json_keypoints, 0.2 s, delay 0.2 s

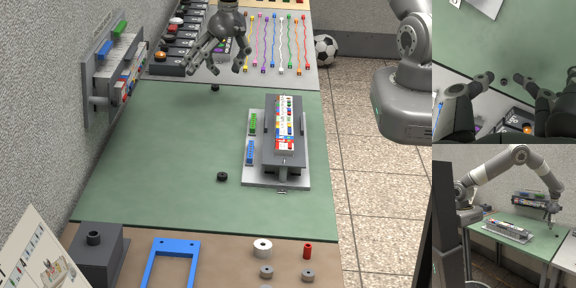R 541 -412 101, -1 1 -100, 88 47 0, 39, tips 0 -33 176, 30 124 157, 0 30 178, -30 124 157. Camera 417 1530 837, 7 -89 -45, -100 -9 4
{"arm": {"points": [541.7, -412.6, 221.3, 514.7, -425.6, 101.4, 566.8, -398.0, 101.2], "thumb": [0.0, -32.6, 175.6], "index": [30.3, 124.0, 157.0], "middle": [0.0, 29.7, 177.9], "ring": [-30.3, 123.9, 157.1]}}

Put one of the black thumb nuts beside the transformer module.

{"arm": {"points": [572.6, -464.9, 184.1, 547.0, -480.3, 64.1, 598.5, -449.8, 64.1], "thumb": [0.0, -32.6, 175.7], "index": [30.3, 124.5, 156.5], "middle": [0.0, 30.4, 177.8], "ring": [-30.3, 124.4, 156.7]}}
